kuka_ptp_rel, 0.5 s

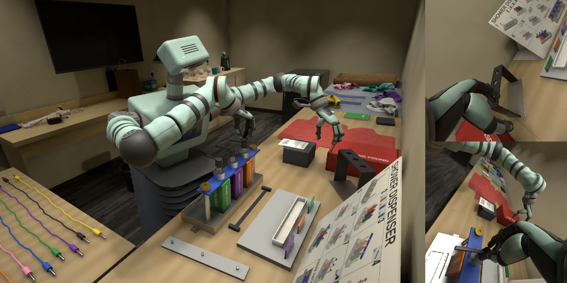R joints 104 41 -52 115 114 -88 50, 404 68 219, 0 0 -100, 27 96 0, 4, tips 13 31 104, 20 48 105, 5 48 105. L joints 80 93 -52 109 102 -76 59, 566 333 172, 1 0 -100, -100 9 -1, 48, tips 13 -9 105, 20 -69 105, 6 -70 105. Torso joints 146. Base. Camera 943 -502 544, -72 57 -40, 64 76 -6

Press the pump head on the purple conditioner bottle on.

R: PTP_REL {A1 1.16, A2 2.54, A3 2.11, A4 -0.80, A5 4.55, A6 -1.77, A7 -1.46}
L: PTP_REL {A1 0.05, A2 -0.03, A3 0.00, A4 0.04, A5 -0.01, A6 -0.08, A7 0.10}
L: GRIP(48.2)
